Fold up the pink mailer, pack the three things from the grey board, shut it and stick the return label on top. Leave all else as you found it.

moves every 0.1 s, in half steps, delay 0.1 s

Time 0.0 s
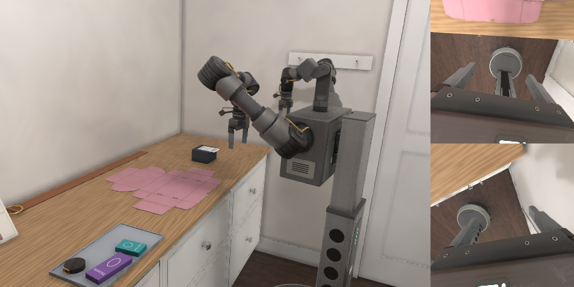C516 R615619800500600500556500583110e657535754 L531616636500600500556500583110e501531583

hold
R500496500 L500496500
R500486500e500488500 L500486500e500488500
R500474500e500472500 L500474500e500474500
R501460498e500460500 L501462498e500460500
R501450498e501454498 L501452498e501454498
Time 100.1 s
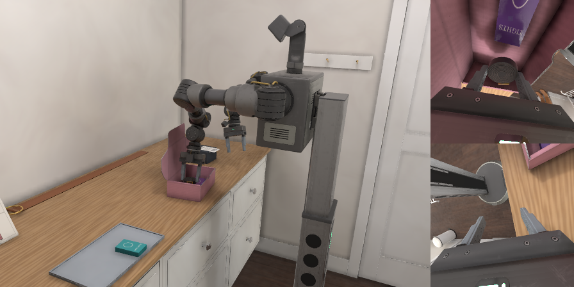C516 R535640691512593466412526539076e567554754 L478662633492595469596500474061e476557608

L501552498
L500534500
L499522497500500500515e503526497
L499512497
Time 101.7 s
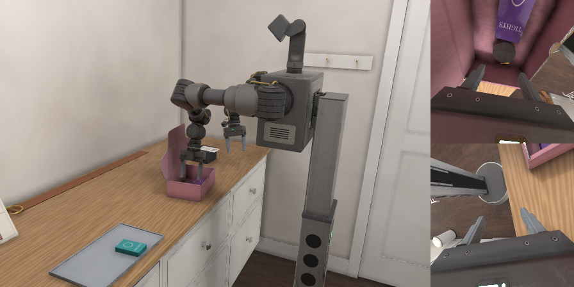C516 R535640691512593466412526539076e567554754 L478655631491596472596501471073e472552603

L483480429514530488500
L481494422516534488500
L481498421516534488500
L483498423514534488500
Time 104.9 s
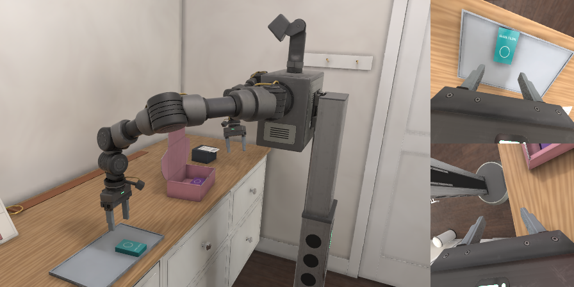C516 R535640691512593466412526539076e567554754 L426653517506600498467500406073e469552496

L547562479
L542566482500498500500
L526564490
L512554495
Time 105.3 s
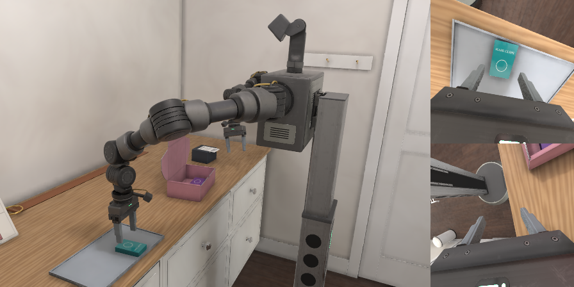C516 R535640690512593466412526539076e567554754 L433663514507600498468500405073e472557492

L502538501
L500526500
L500512500
hold
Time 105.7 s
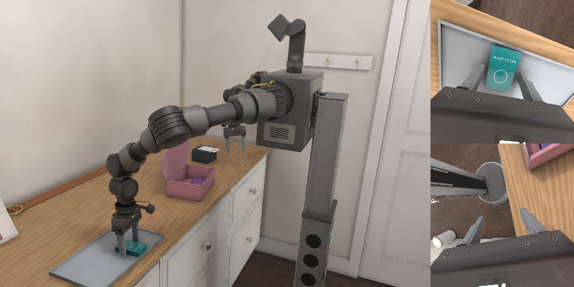C516 R534640691512593466412526539076e567554754 L435673513507600498468500405073e471562494

hold
L500498500500500500460
L500500500500500500460
L500500500500500500460
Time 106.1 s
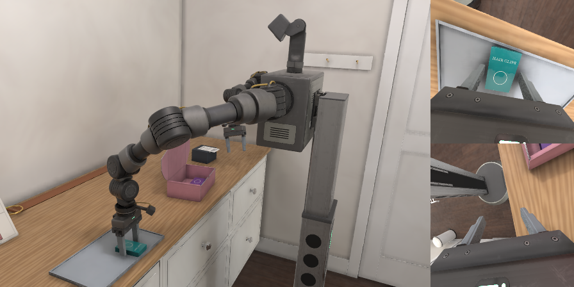C516 R534640691512593466412526539076e567554754 L436674513507600498468500405073e471562494

hold
L500500500500500500460
L500500500500500500490
L500500500500500500490
L500500500500500500490
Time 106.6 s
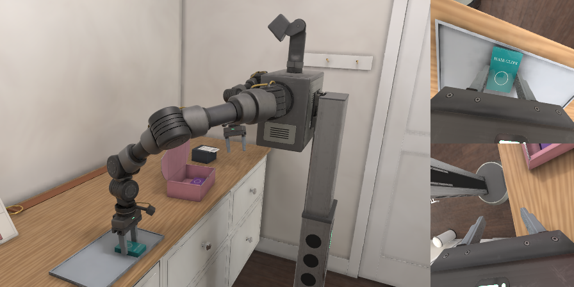C516 R534640691512593466412526539076e567554754 L436674513507600498468500405053e471562494

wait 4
L500478500
L500454500
L501426503
L504412508498498499500
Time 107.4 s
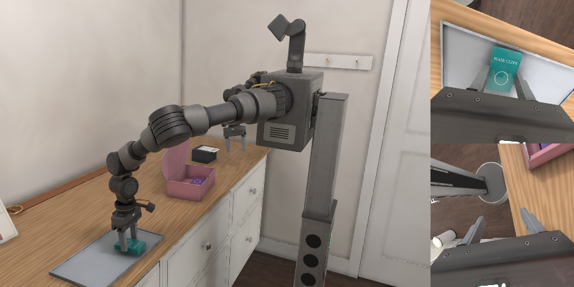C516 R534640691513593466412526539076e567554754 L435671513506600498468500405053e472560492

L512418527498490499500e511456485
L521434551500482500500e502464494
L531460575501474498500
L536478589501468498500
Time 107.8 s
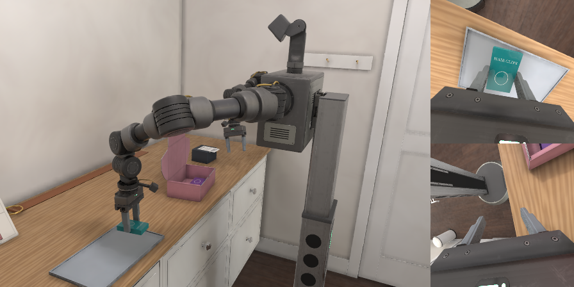C516 R535640690512593466412526539076e567554754 L438654518506600498474500403053e474552488

L541490595501466498500
L540492597500466500500
L540492597500464500500
L539492594500464500500
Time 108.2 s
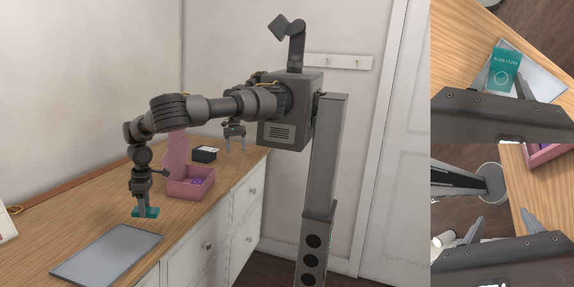C516 R534640691513593466412526539076e567554754 L446651537506600499497500400053e471551493

L541492595501466498500e468500553
L539492594501466498500e466498560
L538492596500466500500
L540496597502464501500
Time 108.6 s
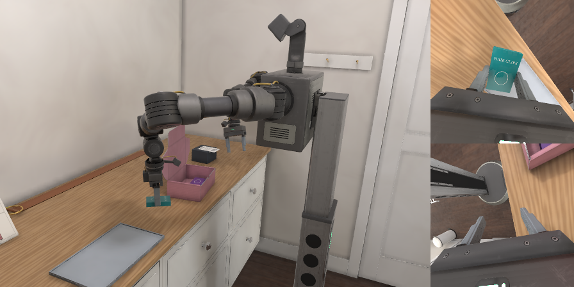C516 R534640691512593466412526539076e567554754 L454649556507600501522499402053e464552504

L540498597502464501500
L541500595500464500500
L541500595501466498500
L537500596501466498500e478504588
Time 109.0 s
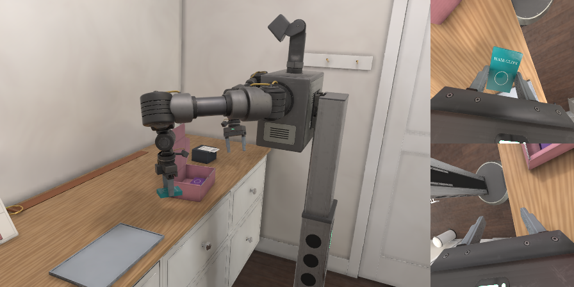C516 R534640691512593466412526539076e567554754 L462648576506600503546500411053e458554519

L534500597500468500500
L531498600500470500500
L529498600500472500500
L526500601502472501500
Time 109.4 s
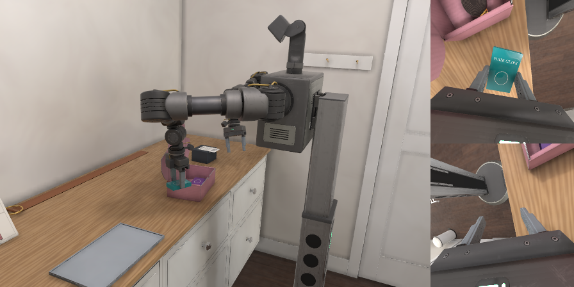C516 R534640691512593466412526539076e567555754 L469648596505600504565499424053e454556539

L525500600502472501500
L525498600502472501500
L527500599500472500500
L527500599500472500500e520490603
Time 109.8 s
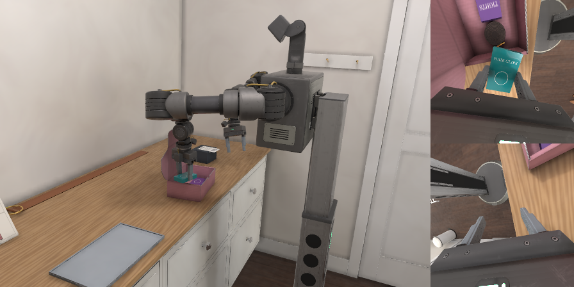C516 R534640691512593466412526539076e567555754 L474648614505600505577500436053e455558559

L526500601500472500500e525478605
L525498600502474501500e530486598
L525500598502474501500
L524502596502472501500
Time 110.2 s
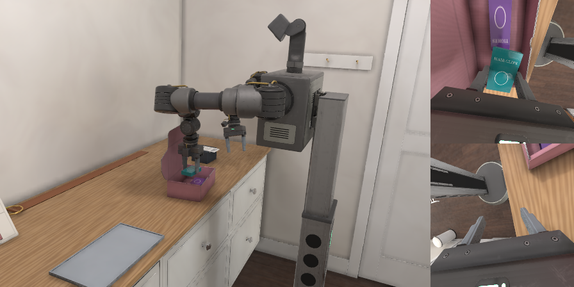C516 R534640691513593466412526539076e567554754 L479649634504600505588499453053e460557580

L522522587500474500500
L519548573500480500500
L511570544501488503500
L503582516
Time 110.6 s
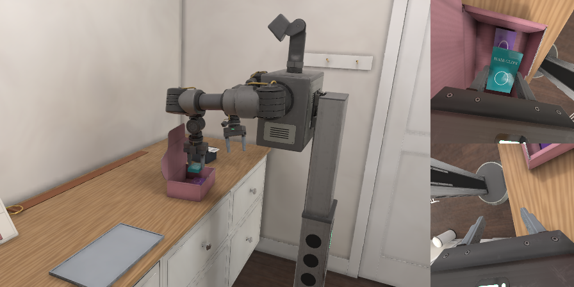C516 R535640691512593466412526539076e567554754 L484653655503600506596499471053e469562597

L500574500
L499554496
L499536496
L499524497500500500515
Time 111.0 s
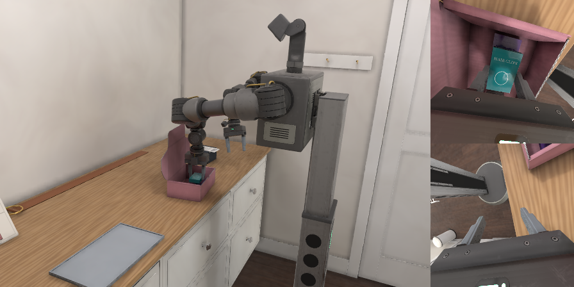C516 R534640691512593466412526539076e567554754 L485666658502600506596500473053e473572599

hold
L500504500
hold
hold
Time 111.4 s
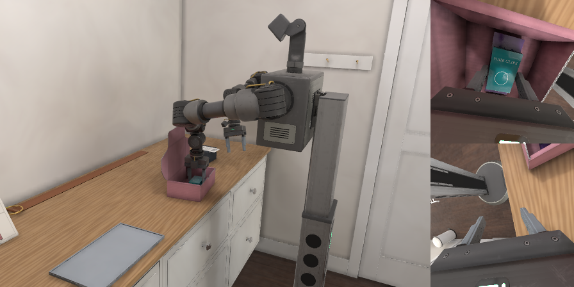C516 R535640691512593466412526539076e567554754 L485671657502600507596500473067e473574599

hold
hold
hold
R471508491498498506504 L500466500
R438518482498494514500 L501432498
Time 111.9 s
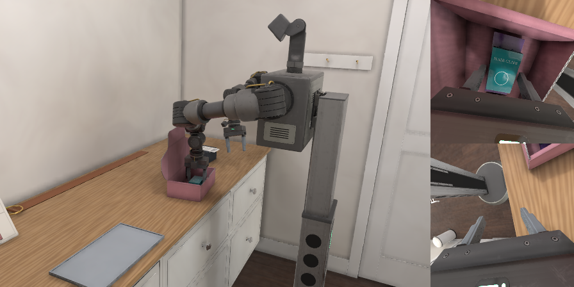C516 R535640691512593466412526539076e567554754 L485671657502600507596500473068e473574599

R417524476496492518500 L498408493
R409524475496492520500 L495408482503500499460
R407526474496494520500 L487424456514498496460
R405526474496494520500 L483448427527498494460
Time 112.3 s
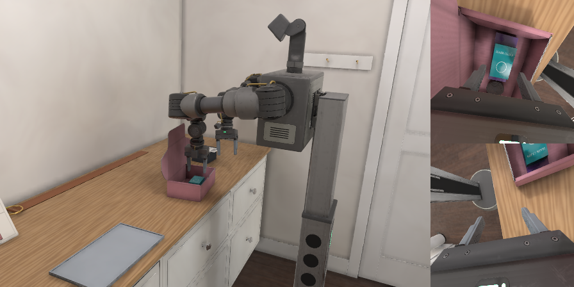C516 R520645687504593464408517534080e559558750 L484655656502600507596501473068e469564596

R406526472496492520500 L478470405534496492460
R409524471496492520500e459518472 L475480395537496491470e453520306
R421520477496494518500 L475486393537496491500e473526296
R440516485497496516500 L476484398537496491500e495524293
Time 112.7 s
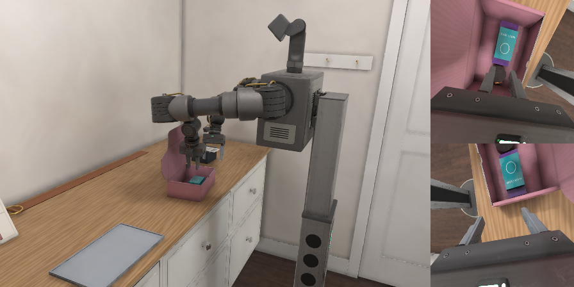C516 R501650681494592461404506529080e550563744 L480647639505596528597502476023e456564564

R468508494 L478484398537496491500
R490502497 L473480401538496493500
L466474403538496493500
L458468409538496493500
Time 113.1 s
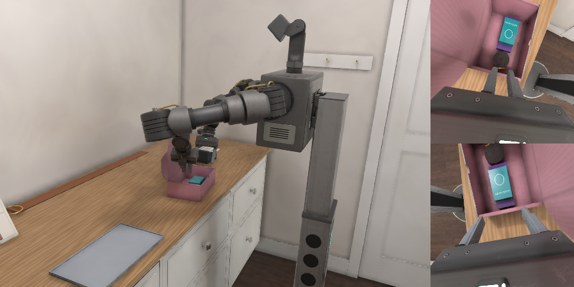C516 R493652679489591459404500527080e546565741 L475643618509585552598502479021e459569522

L448464418538496491500
L438462430538496491500
L426470455538496491500e544492434
L414480481538496491500
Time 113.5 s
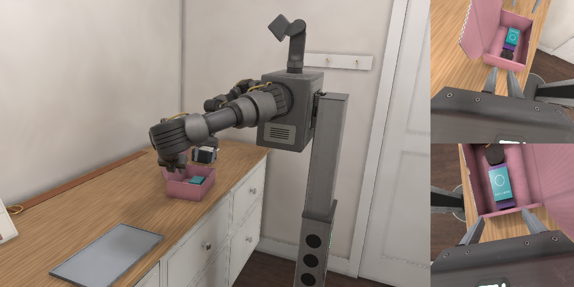C516 R493652679489591459404500527080e546565741 L465636601511567573599502483021e473569493

R499502502 L403492507538498493500
L402498523536496493500
L414502527532496493500
L432500522525496495500
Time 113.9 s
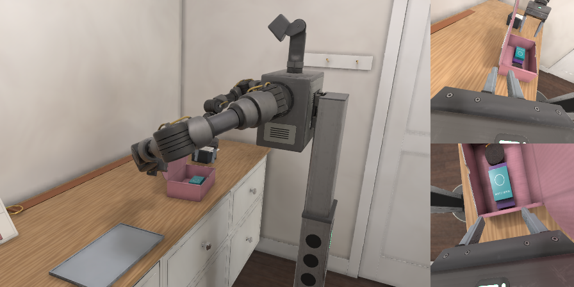C516 R493652679489591459404500527080e546565741 L446633600513545588599501485021e474573493

L463500511513498498500
L488500505
hold
hold
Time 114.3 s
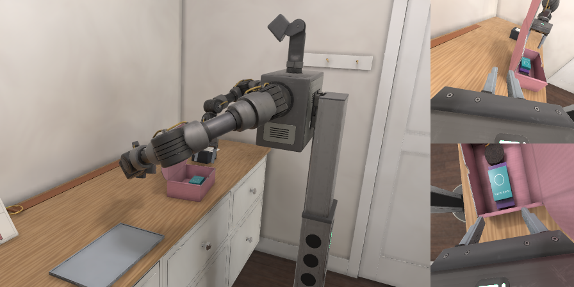C516 R493652679489591459404500527080e546565741 L437633603513535593599500486021e472578498

hold
R500510500 L505506523500506500500
R500520500500498500500 L513514546500512500500
R500524500 L518520567500518500500
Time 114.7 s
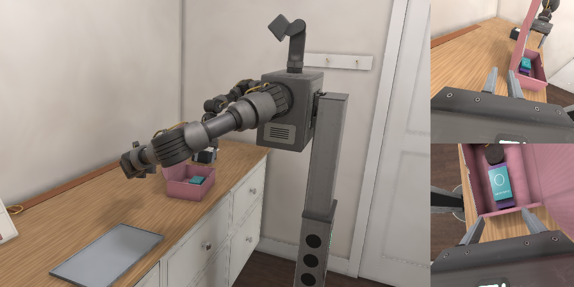C516 R493653679489591459404500527080e546566741 L437634604514535593599500485021e472578499

R499522502 L518522567500518500500
R500518500 L513514544500512500500
R500514500 L505504516
R501510498
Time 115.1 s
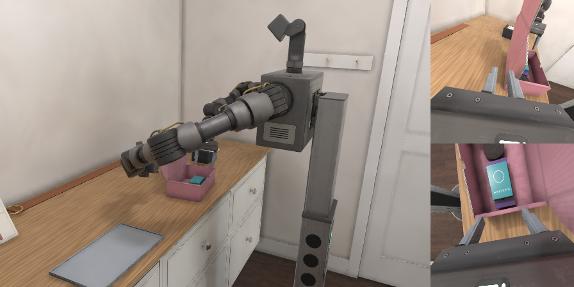C516 R493658679489591459403500526080e546569740 L441637617524534591597500474021e467582511

R501512498 L504498495502500501515
L519500493
L535502495500500500527e508494475
L544502499e510498476
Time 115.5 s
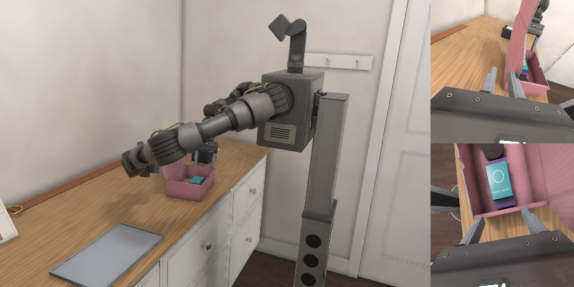C516 R492658679489590459404500526080e546569740 L442637616524534591597500474032e467582510

L547500511500500500508e509502484
L546500525
L547500538501502498503
L539500550
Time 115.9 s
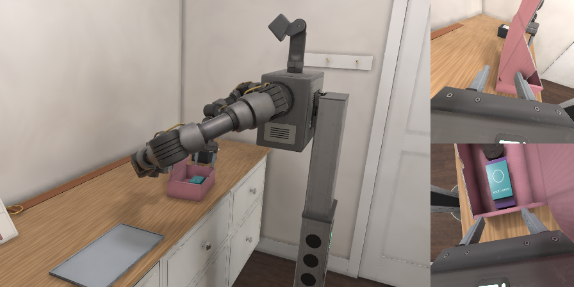C516 R492658679489590459403500526080e546569740 L452637617524534591597501474054e469582507

L530500558500500500494
L522500557
L514500555500500500479
L505500550
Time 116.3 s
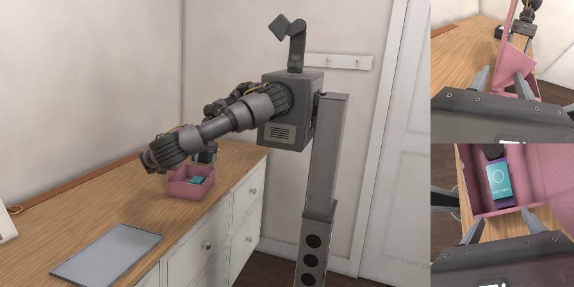C516 R492658679489590459403500526080e546569740 L458637627525534591596500474051e468585512

L499500548500498500483
L493500542
L492502533500500500485
L488502524
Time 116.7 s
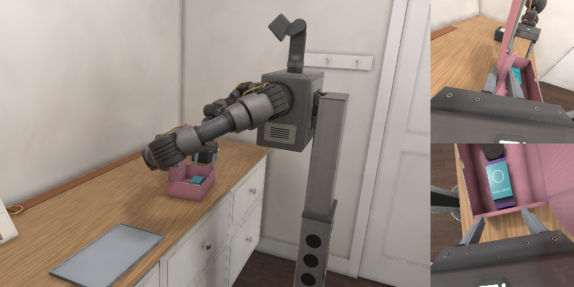C516 R492658679489590459403500526080e546569740 L459637635524534591597501474021e466587519

L488502517
hold
L495502509498498499516
L496502507
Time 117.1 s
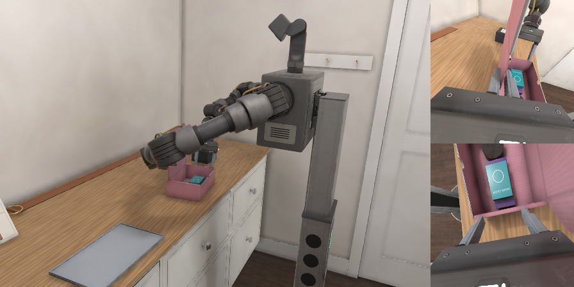C516 R492658679489590459404500527080e546569740 L457637639525534591596501473010e465587522

L496502505500498500534
L503502490
L507502471500500500532
L507502452
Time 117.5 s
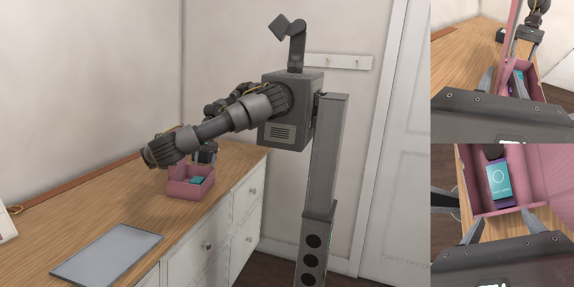C516 R492658679488590458404500527080e546569740 L457637639525534591596500474044e465587522

L502502442497500501500e506478454
L497498436486500504500e501458450
R503506499 L495494437473500506518
R503480499 L503500444464500507500
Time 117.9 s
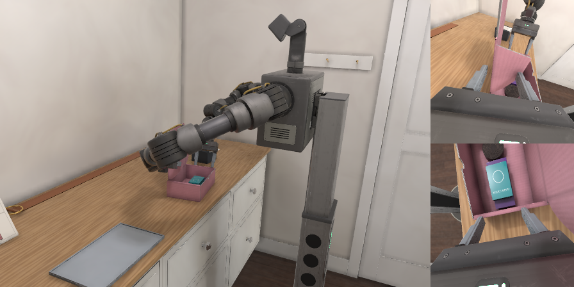C516 R492658679488590459404500527080e546569740 L458637628524538589597501474062e467583513

R503452503500500500460 L516510450462500509500
R498438525490502505460 L531522462461500511500
R501446549479504508460 L541530471463500511500
R501452568472504510500 L545534483463502511500
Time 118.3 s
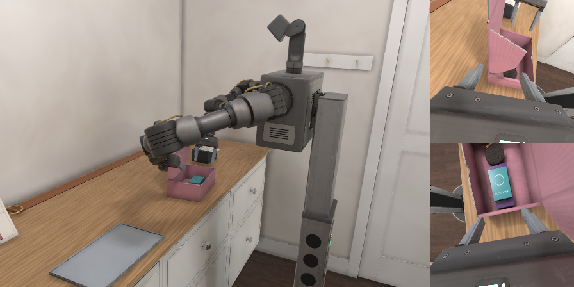C516 R492651680487589457404500527080e549565743 L461639617521560577597500474080e465573508

R501452576467506512460 L545538491462502509500
R498450579465506512471e574490536 L544544501462500509500
R495450576465506512500 L544550508463500509500
R481456565467506512500 L536546514465500510500
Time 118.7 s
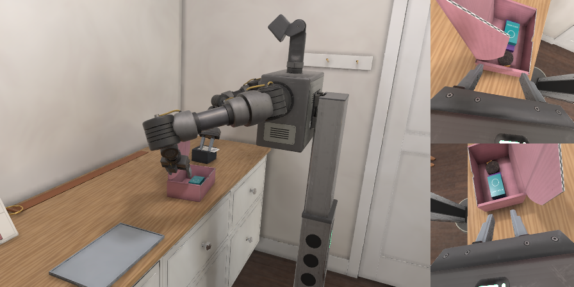C516 R493640695479577439405499531028e564564752 L470647615516580558597500474080e462571516

R464468554467506512500 L527542515470500507500
R439482539465506512500 L515532513482500505500
R420496527465506512500 L504526506
R413502516465506512500 L498520499
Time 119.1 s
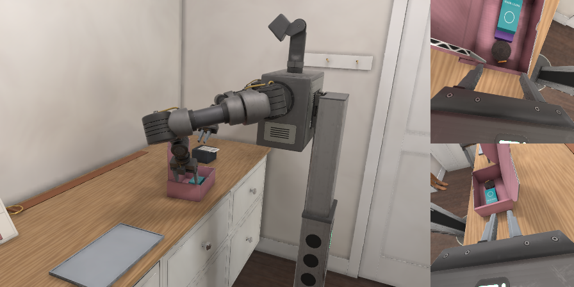C516 R486633707470558424406498535022e567566753 L476655618511590542597500474080e458572531

R412502507467504510500 L499516497
R426508481476496509500 L501512498
R443518454486488506500 L503514499
R462522442493484502500
